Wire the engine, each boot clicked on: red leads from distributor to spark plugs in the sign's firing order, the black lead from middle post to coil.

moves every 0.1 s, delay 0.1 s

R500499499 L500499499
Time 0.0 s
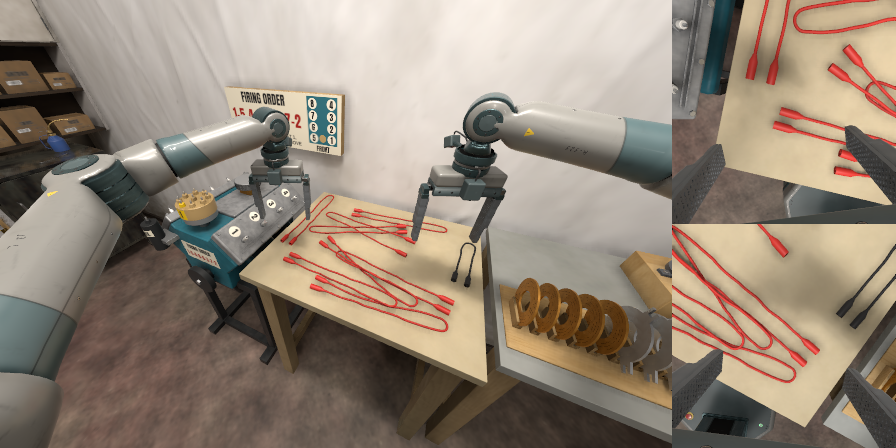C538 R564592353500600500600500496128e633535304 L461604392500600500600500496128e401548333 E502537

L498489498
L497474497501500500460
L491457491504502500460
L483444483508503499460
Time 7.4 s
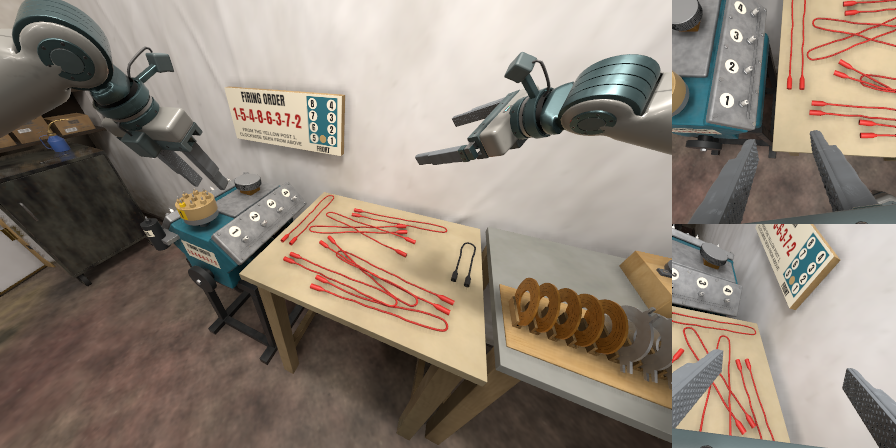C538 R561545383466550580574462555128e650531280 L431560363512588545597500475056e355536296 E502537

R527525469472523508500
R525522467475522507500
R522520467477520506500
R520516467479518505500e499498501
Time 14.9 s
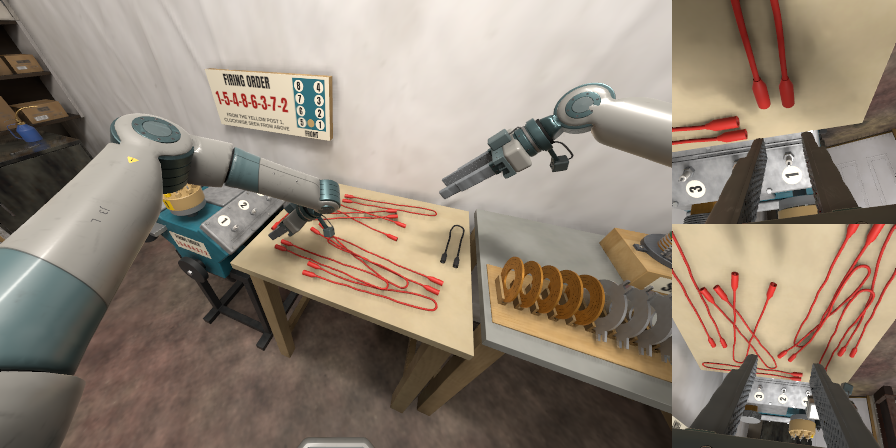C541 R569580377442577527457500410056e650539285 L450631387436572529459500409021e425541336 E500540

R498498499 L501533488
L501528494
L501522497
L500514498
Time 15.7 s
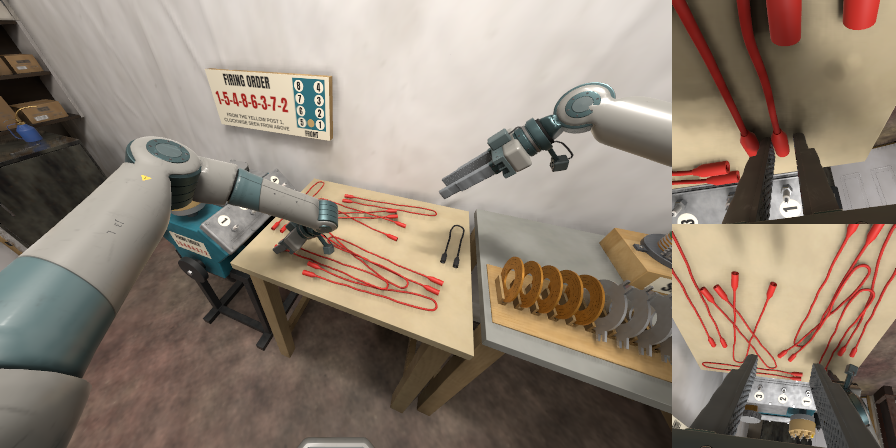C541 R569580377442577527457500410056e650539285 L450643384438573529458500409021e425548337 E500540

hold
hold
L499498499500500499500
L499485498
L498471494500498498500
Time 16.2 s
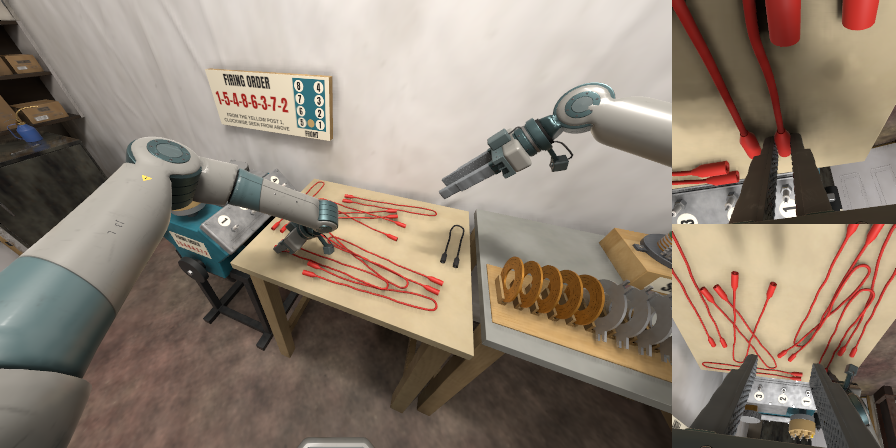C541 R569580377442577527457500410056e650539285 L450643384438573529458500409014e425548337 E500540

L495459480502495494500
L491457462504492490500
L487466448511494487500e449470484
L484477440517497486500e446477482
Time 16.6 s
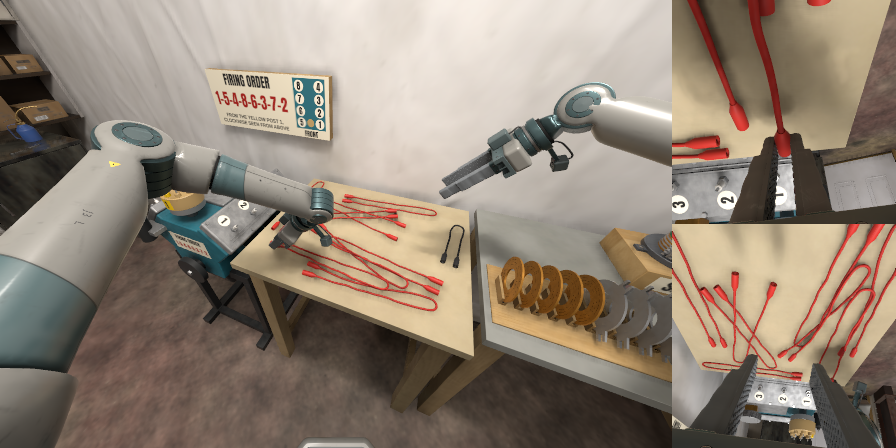C541 R569580377442577527457500410056e650539285 L448630376443577529463508407014e414539334 E500540

R486501500 L482486437523501487500
R468505502 L482490435526503488500
R446509503 L484492440526504491500
R431512505501500501500 L486493448523503492500
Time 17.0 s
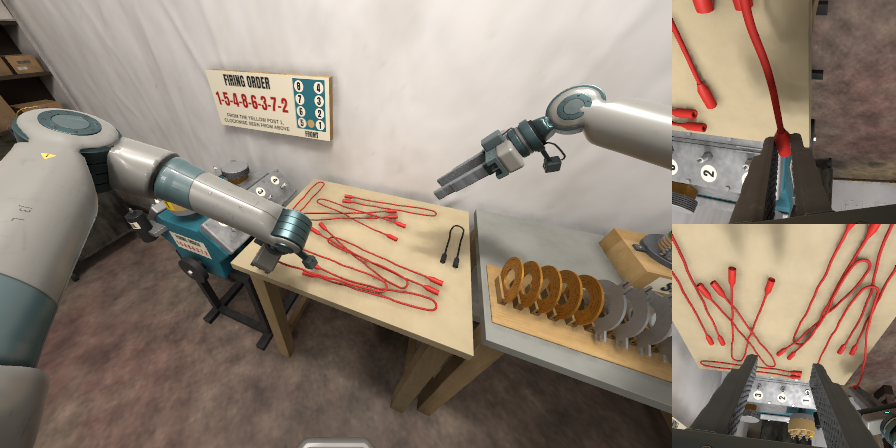C541 R562581378442577527457500410056e648538289 L443627357454573550464536414014e400536329 E500540

R420513506e468491541 L490494463517502495500
R415514506
R412514506
R412514505501500501500
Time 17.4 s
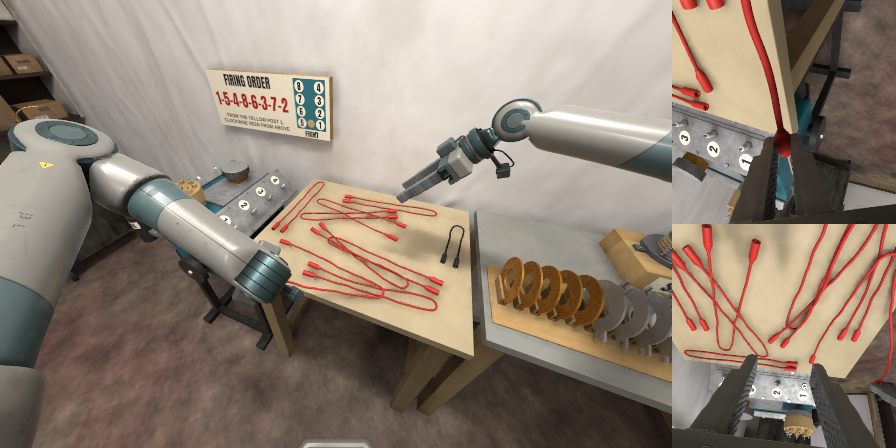C541 R537586380441576528457500410056e638535302 L441625348458567561464550421014e399539329 E500540

R416513504501499502500e449485544
R424511503e445465536
R431509503e439447529
R431510504501500501500e427437526 L500499498
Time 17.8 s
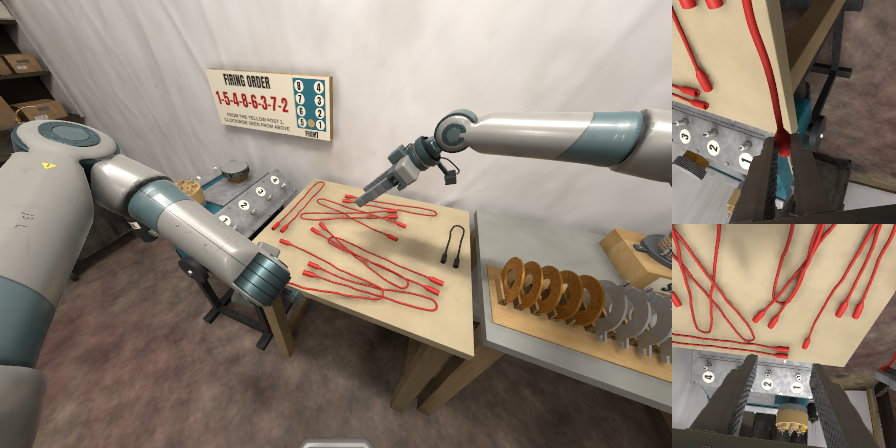C541 R512590381440575527458499409056e621526314 L441625348458567561464550421014e399539329 E500540

R426512506501501501500e414440525
R420514507e403451526
R416515508501501501500e401465524
R416520507e401479522
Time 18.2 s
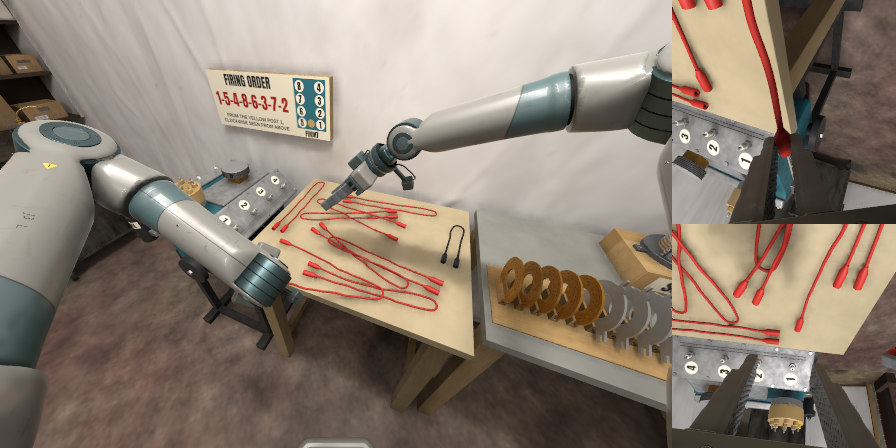C541 R488594383439574527458499409056e594509321 L441625348458567561464550421014e400539329 E500540

R418527506502500502500e403493520
R428542504e412510520
R441555504502500502500e425525520
R460564502502500502500
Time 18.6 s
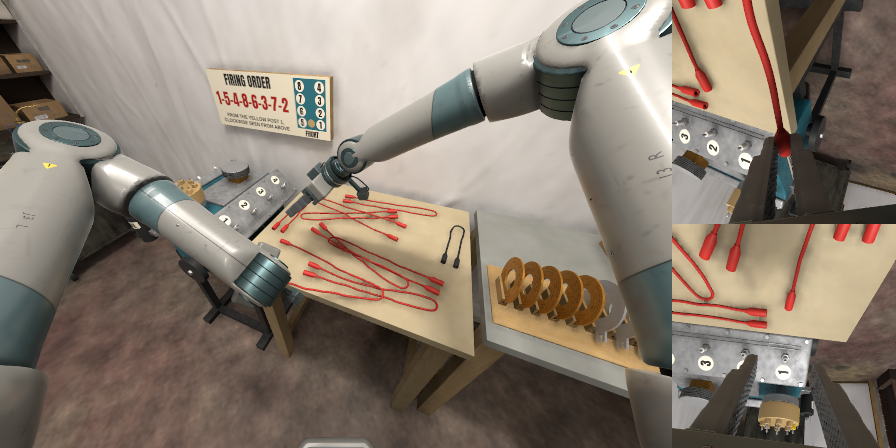C541 R465606386438573528458500409056e566509327 L442625348458567561464550421014e400539329 E500540

R476564501502500503500
R489557499 L501499499
R496547499
R499531498
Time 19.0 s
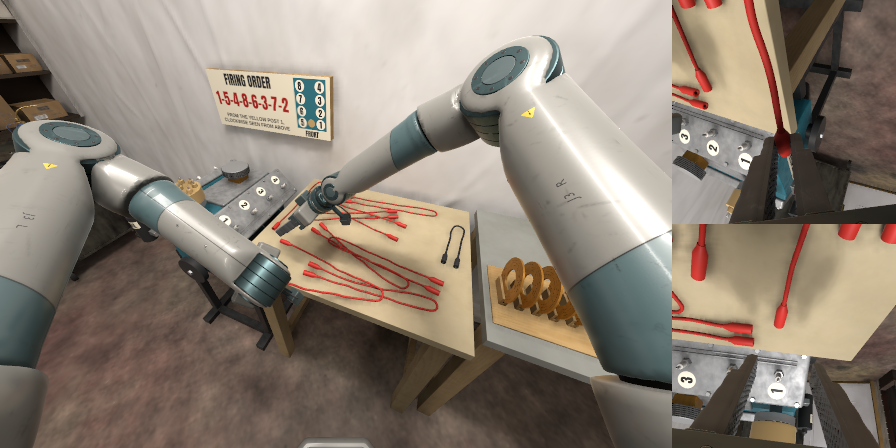C541 R459624386436571529458500409056e556520332 L442625347458567561464550421014e400539329 E500540

R500517498
hold
R501502498
hold
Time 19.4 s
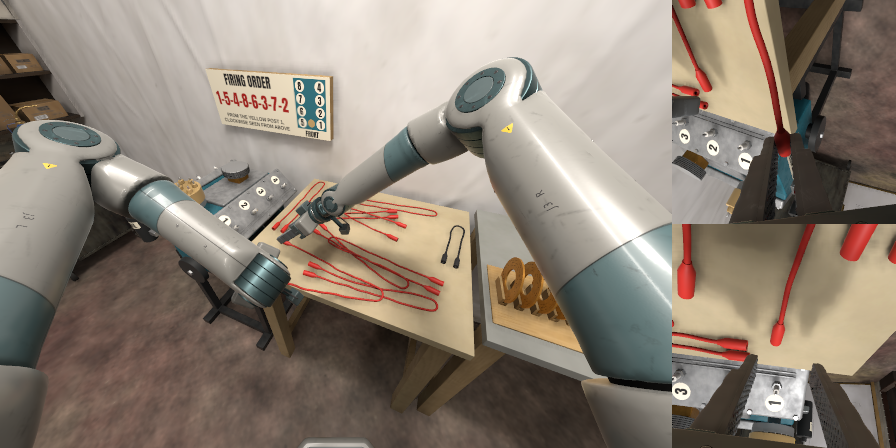C541 R459629386436571529458500409056e555523333 L441625347458567561464550421014e400539329 E500540

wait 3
R501499499
R502499499 L502499499
hold
hold
R502499498
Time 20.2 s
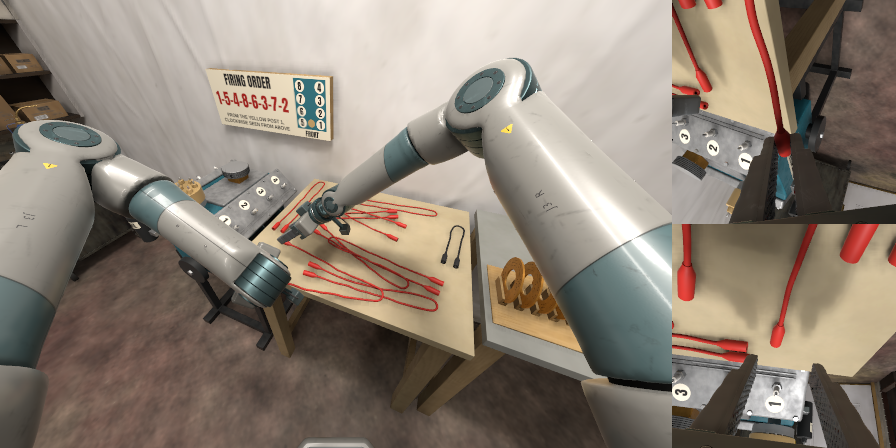C541 R459629386436571529458500409056e555523333 L442625348458567561464550421014e400540329 E500540

hold
hold
hold
R494510508501504502469
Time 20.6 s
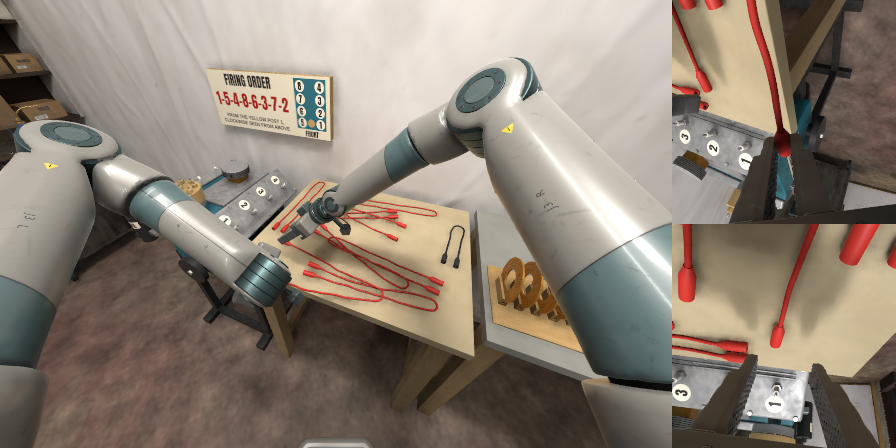C541 R459629386436571529458500409056e555523333 L442625348458567561464550421014e400540329 E500540

R487521516501507502500
R483530517501507502500e472532507
R484530514
R490526508
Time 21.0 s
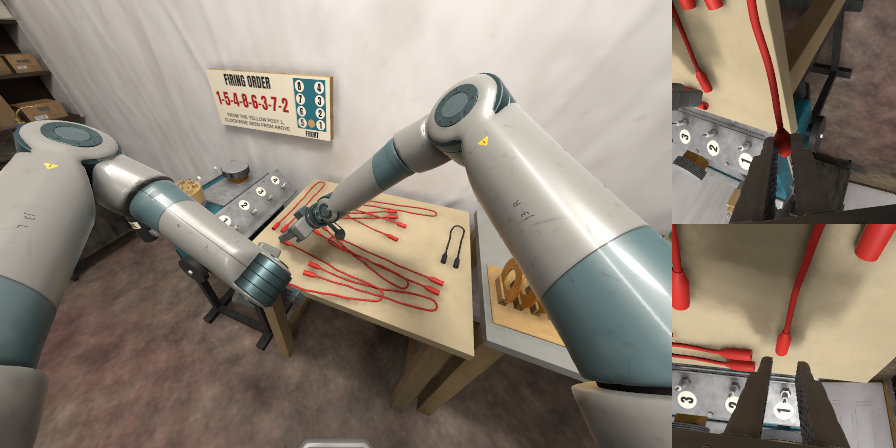C541 R455637391437570534453500412025e548529334 L442626348458567561464550421014e400540329 E500540

R495520503
R499514501
R500509499
hold
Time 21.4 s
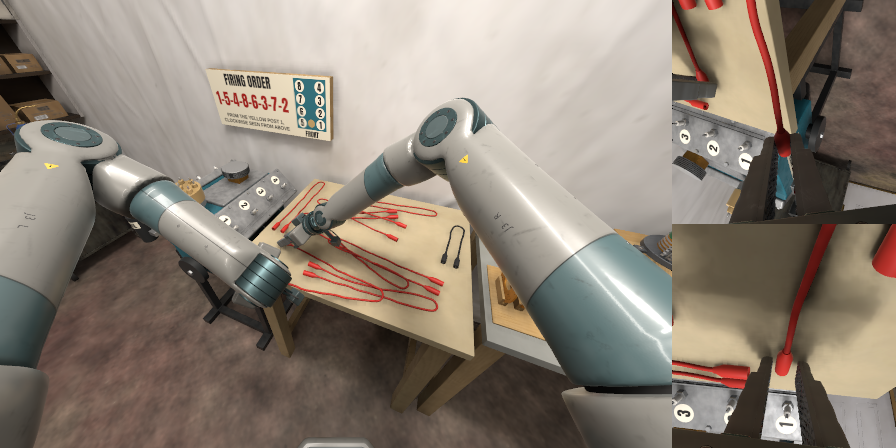C541 R453643392437570534452500412025e546535336 L442626347458567561464550421014e400540329 E500540

R500501499500500500475
hold
hold
hold
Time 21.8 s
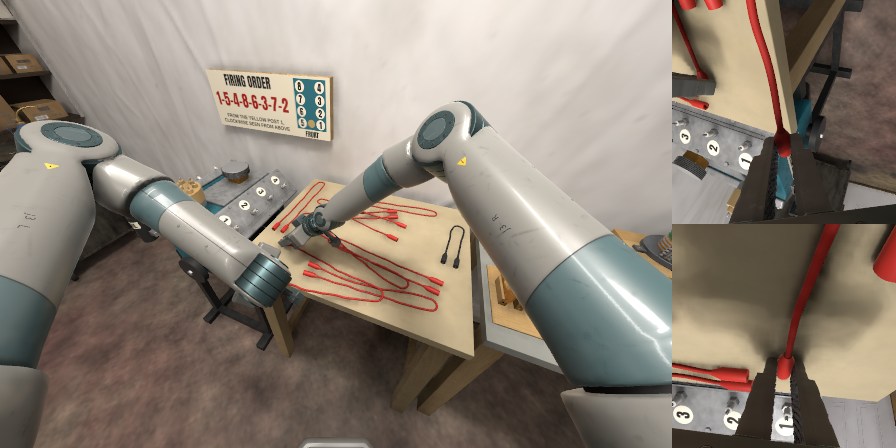C541 R453643392437570534452500412015e546535336 L442626348458567561464550421014e400540329 E500540

R501498499 L501498499
R503484498499498497500 L501490499499497497500
R505468497497495494500 L501480499498493493500
R510452494494489486500 L501470499496488489500
R516443490491483479500 L501464499495485487500
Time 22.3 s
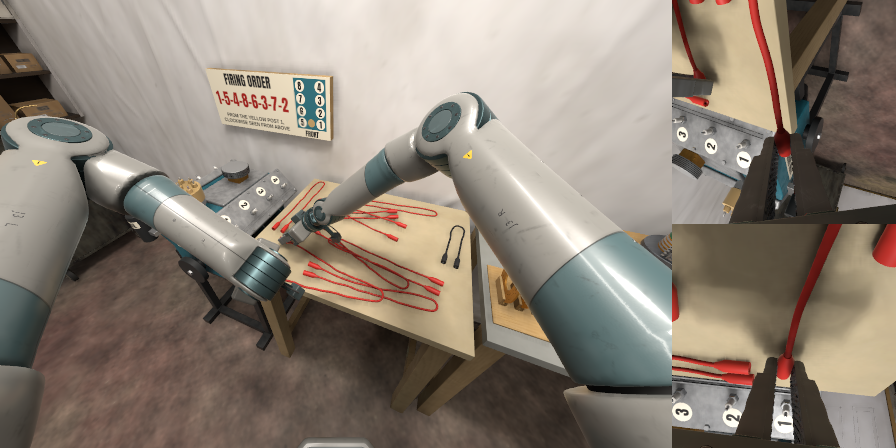C541 R454636391440574530456500410015e548529334 L442621347458570558472550418014e397536327 E500540

R522441487490477472500 L503457500495483485500
R527441486490474467500 L503452501495482483500e470467475
R531443486492472465500e475486492 L504448501495480481500
R533443486494471464500e468493493 L504445501496480479500
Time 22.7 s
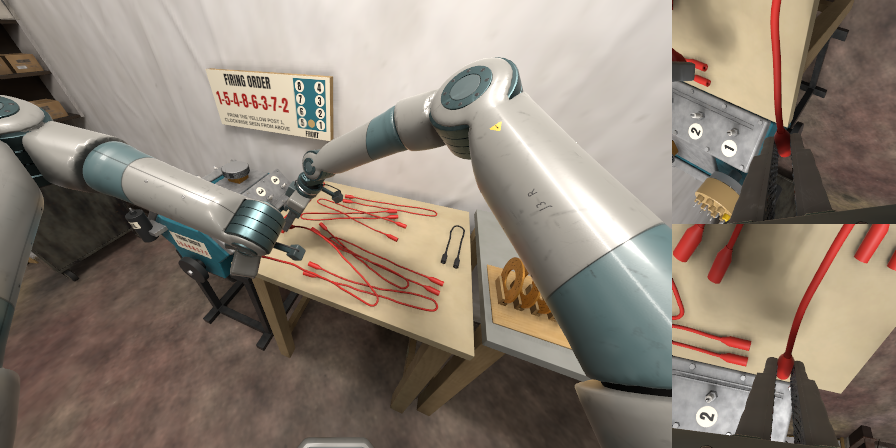C541 R461619388461592509480501402015e547521332 L442608348462580546497548412014e388526320 E500540

R537444485497469464500e470497494 L504444501496480478500
R543444486500468464500e473495493 L505444502497480478500
R549445487503466466500e483486491 L506445503498480477500
R555445487506464469500e495473488 L507446504499479477500
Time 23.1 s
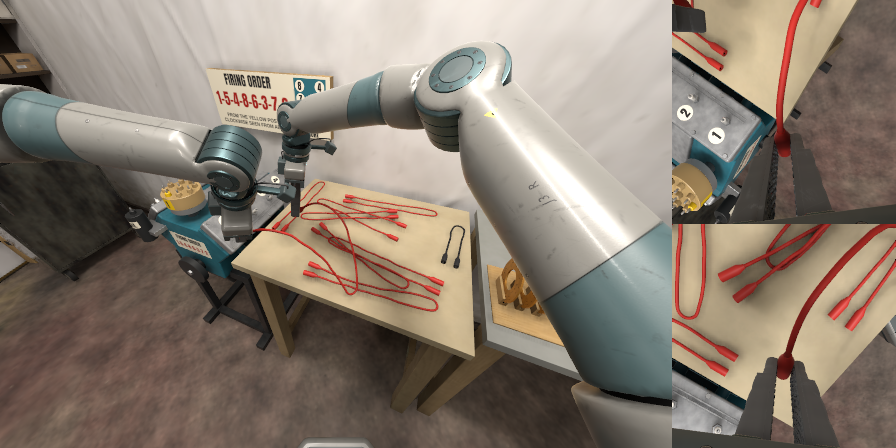C541 R473602384496600501515501401015e540517329 L444591349473590535527542413014e379519311 E500540

R560446487508462472500 L507448506501480476500
R564446485510460475500 L507450507502480476500
R567448484511459479500 L507452508503481476500
R570449483512458483500e560444471 L507453509505481476500
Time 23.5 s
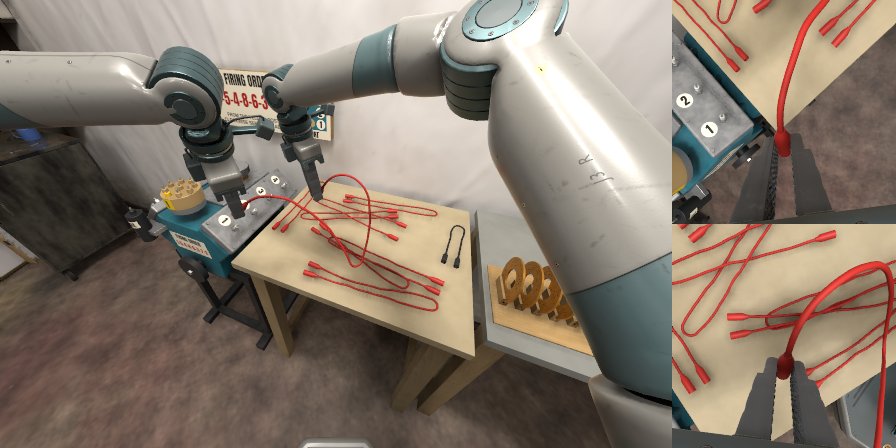C541 R492585380521597515554502416015e548502323 L445575351490594532554532422014e372516304 E500540

R571450482512457486500e574446466 L508455510506481476500
R572451482513456488500e584452461 L507456512508481476500
R571451481514456490500e594462457 L507458513509482476500
R570452481514456492500e602474453 L507460514511483476500
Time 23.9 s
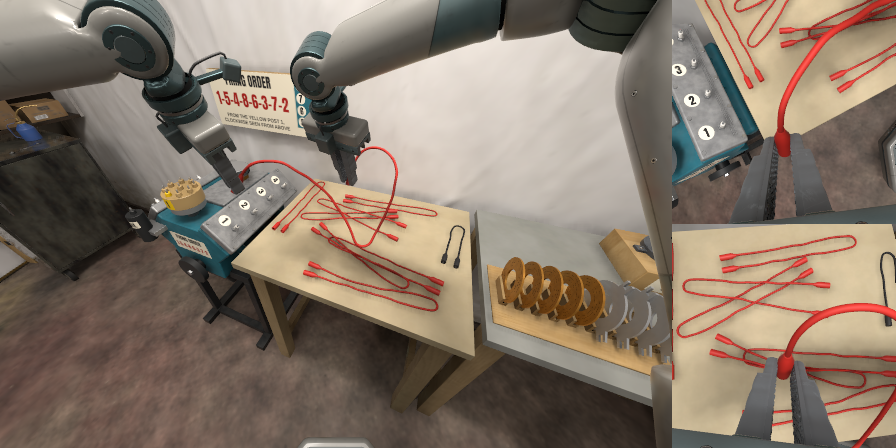C541 R514570376521589540587502450015e573486311 L447562355507592538576520438014e366516297 E500540

R568452480515457494500 L506462515513483477500
R566452480516457496500 L506463516514484478500
R564453479516458498500 L505466515514485481500
R561455479515460499500e616536438 L504469514514487483500
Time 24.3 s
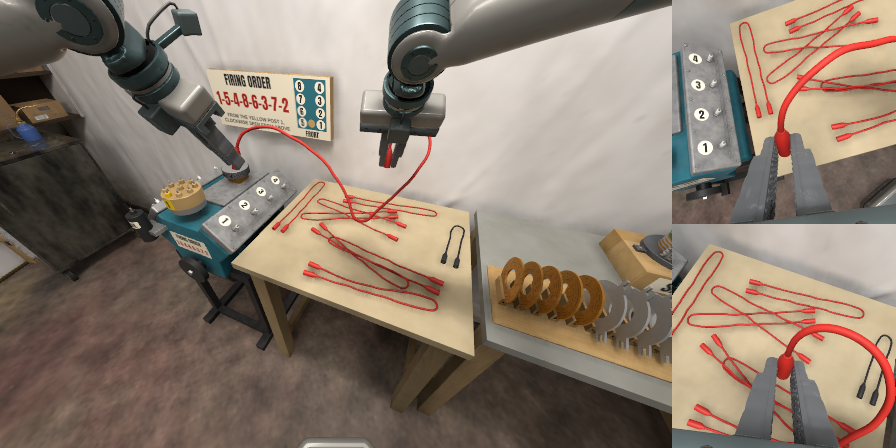C541 R534555370502580560600502495015e609484294 L449551360520583553589508454014e360518292 E500540

R553460481514464500500e600544442 L504474512513489487500
R544465484512470501500e580545449 L503478510512491489500
R530476489509479501500 L501484506508494492500
R516486493 L500490503505497495500
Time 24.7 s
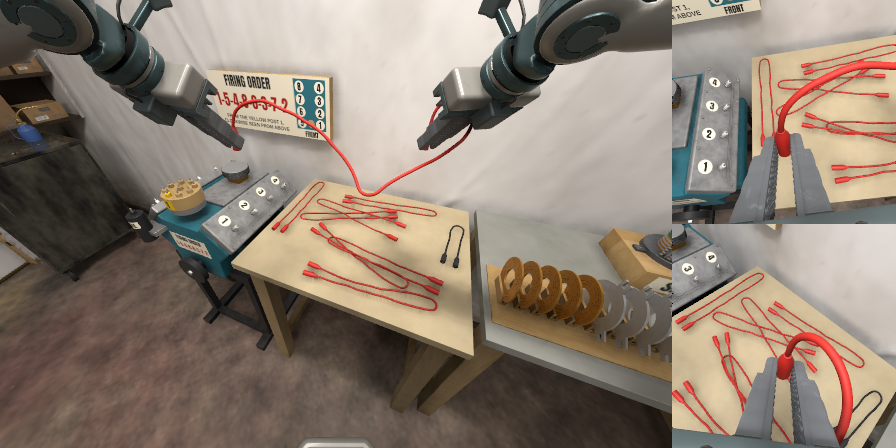C541 R548545366480572566596501527015e632494281 L449544364523573564593502464014e358518290 E500540

hold
hold
hold
L500499499
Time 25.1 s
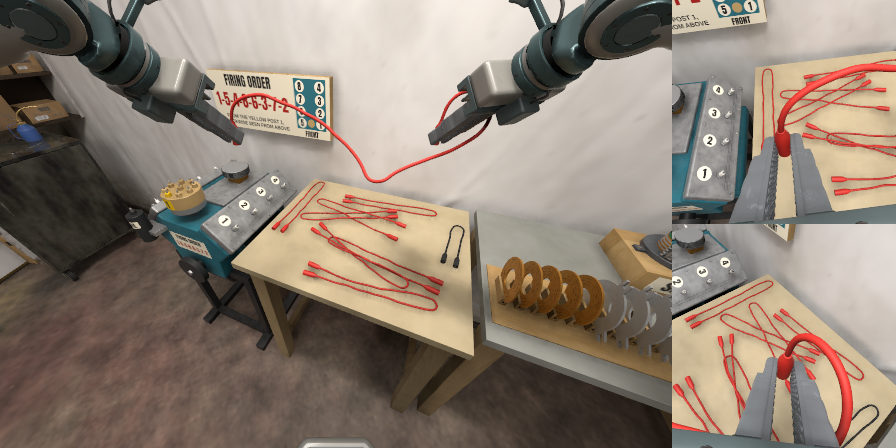C541 R550543365476570567594500534015e640499275 L449542365525570567594500465014e357519289 E500540

hold
B500502499
B501507498
B503513497
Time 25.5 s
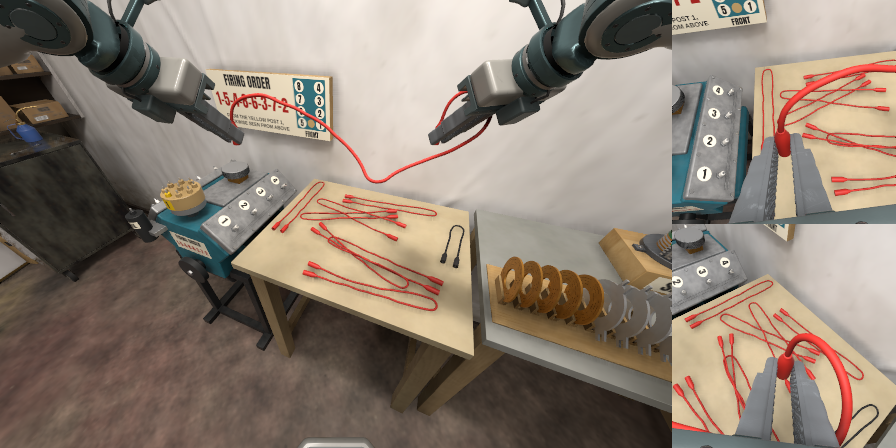C541 R550543365475570567594500534015e639499276 L449542365524571567594500465014e357519289 E500540

B504519495
B505524493
B505530491
B507536490
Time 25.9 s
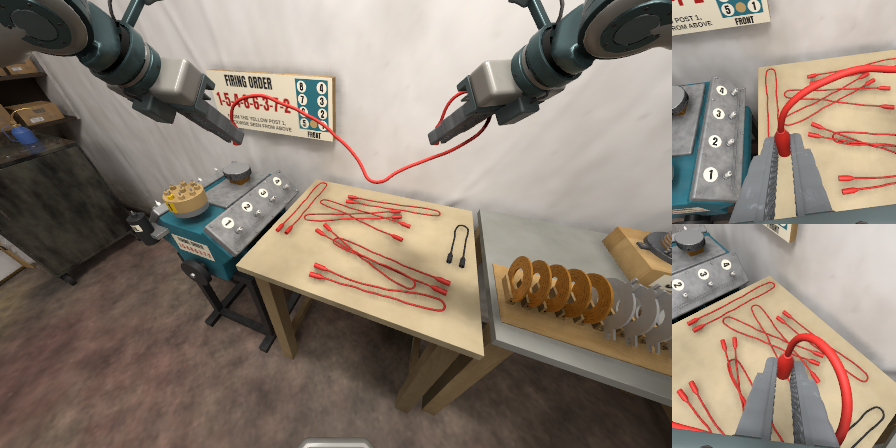C541 R550543365476570567594500534015e640499276 L449542365524571567594500465014e358519289 E500540

B508541488
B509545487
B509550486
B510555485
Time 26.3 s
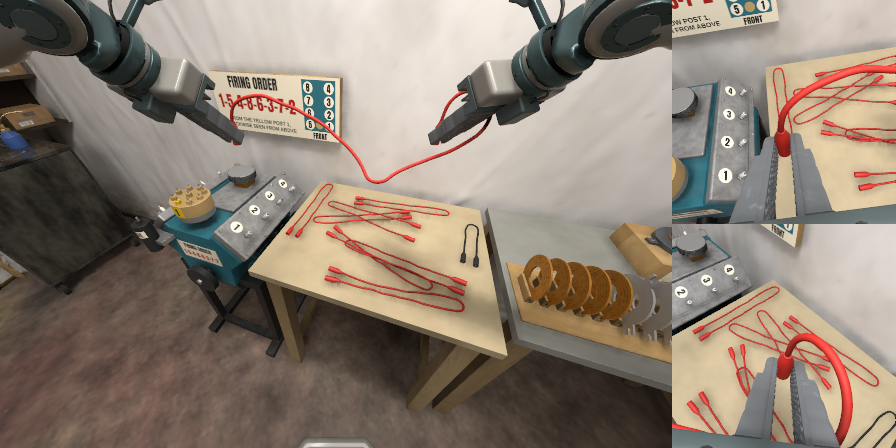C541 R550543365476570567594500534015e641499276 L449542365524571567594500465014e359519288 E500540

B511558483
B512562482
B513565481
B514568481
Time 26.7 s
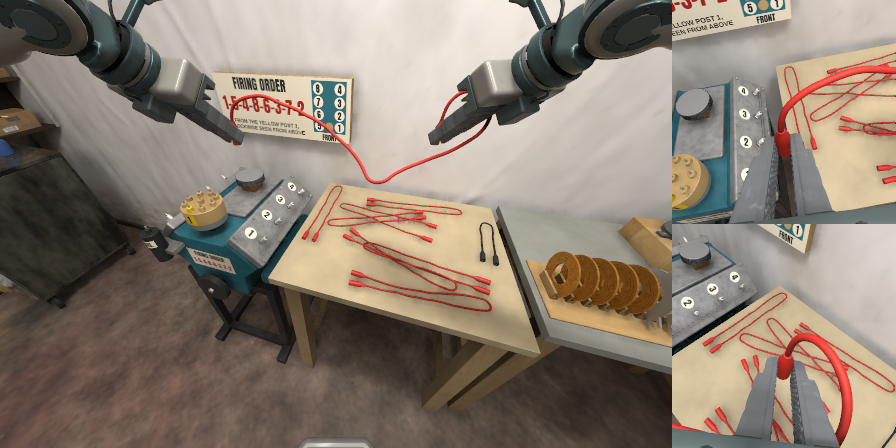C541 R550543365476570567594500534015e639499276 L449542365524571567594500465014e357519290 E500540

B514570480
B514572479
B515574479
B515575479
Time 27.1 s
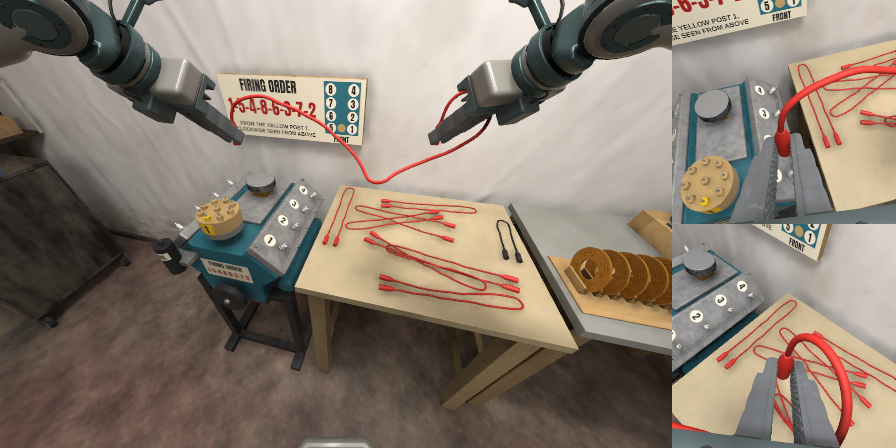C541 R550543365476570567594500534015e643499276 L449542365525571566594500465014e361519288 E500540

B515576479
B515575478
B515575478
B515574479
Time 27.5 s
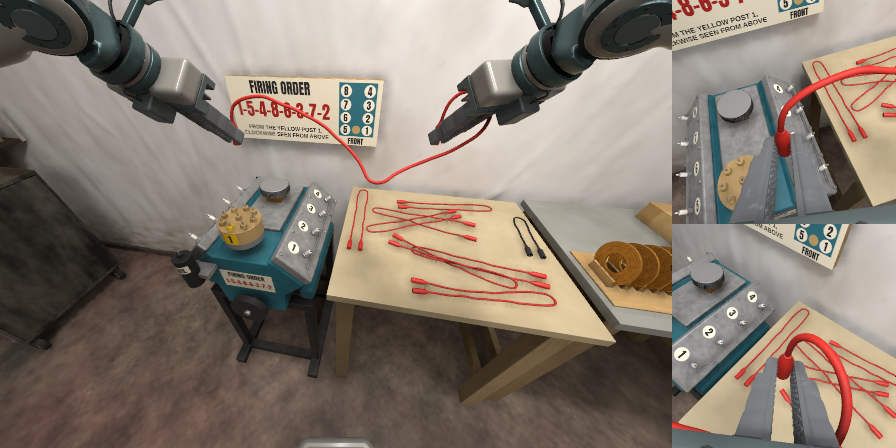C541 R550543365476570567594500534015e643499276 L449542365525570567594500465014e361519288 E500540

B515573479
B514571480
B513569480
B513566481
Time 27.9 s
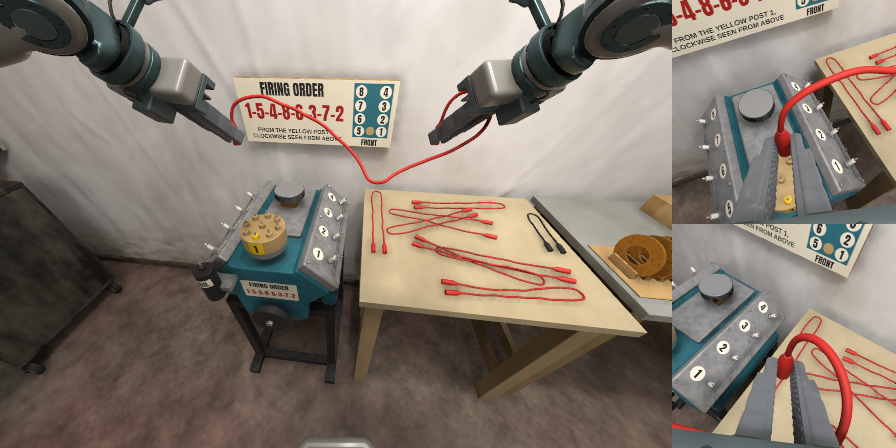C541 R550543365476570567594500534015e643499276 L449543365525571566594500465014e361519288 E500540

B513563482
B512560483
B511556484
B510552485
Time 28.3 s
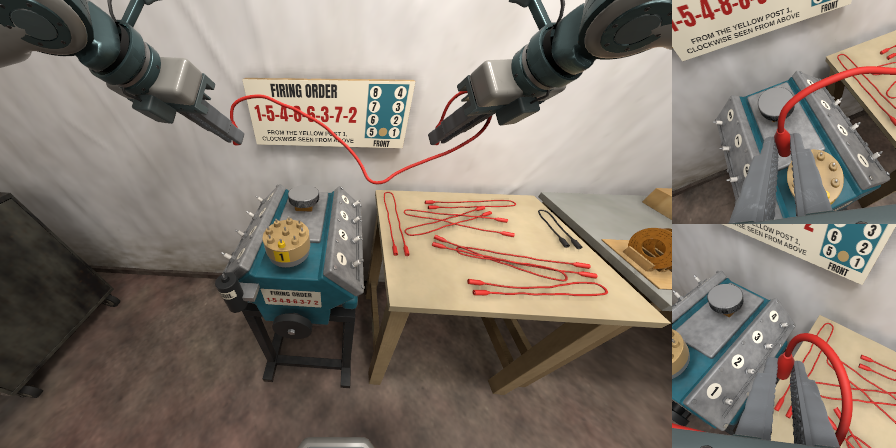C541 R550543365476570567594500534015e640499275 L449543365525571566594500465014e358519289 E500540

B509547486
B508542488
B507537489
B506532491
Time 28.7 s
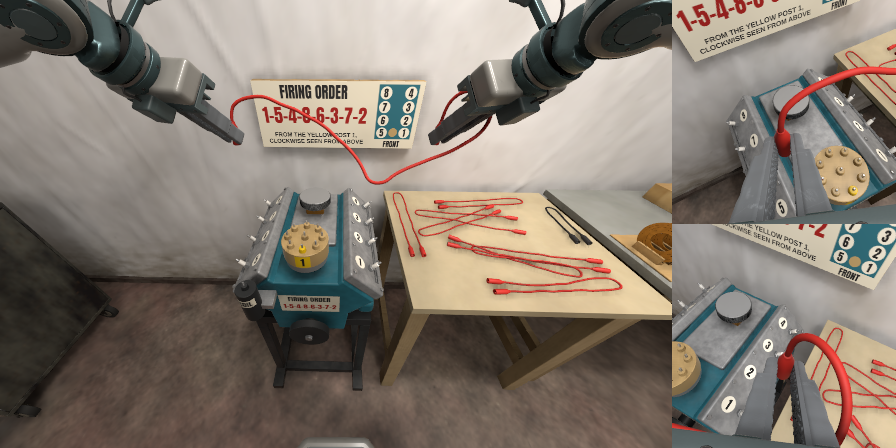C541 R550543365476570567594500534015e640499275 L449542365525570566594500465014e358519289 E500540

B505527492
B504521494
B503515496
B501509498
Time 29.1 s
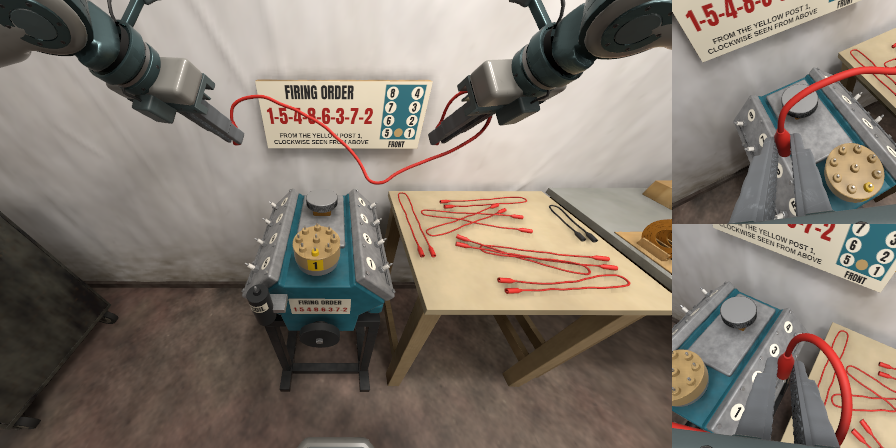C541 R550543365476570567594500534015e641499275 L449543365525570566594500465014e359519289 E500540

hold
hold
hold
hold
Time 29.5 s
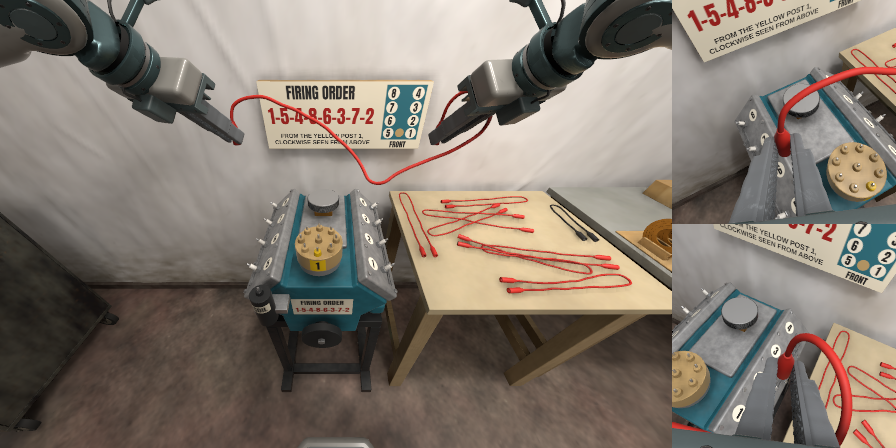C541 R550543365476570567594500534015e639499276 L449542365525570567594500465014e357519289 E500540

hold
hold
hold
hold
